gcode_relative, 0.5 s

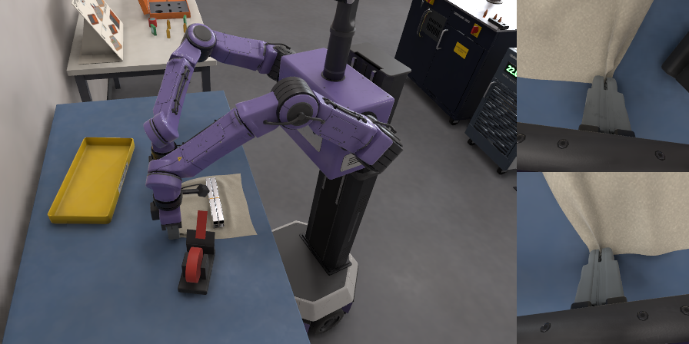R 543 -59 13, 0 0 -100, 26 97 0, 2. L 589 114 13, 0 1 -100, 26 97 1, 2. Base. Camera 727 767 844, -37 -63 -68, -88 47 5

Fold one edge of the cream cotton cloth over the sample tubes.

T1 G91 G1 X-44.7 Y10.6 Z53.6 A-2.3 B-8.4 C0.2 S0.8
T2 G91 G1 X-44.5 Y11.1 Z56.1 A11.7 B-12.0 C-2.4 S0.4
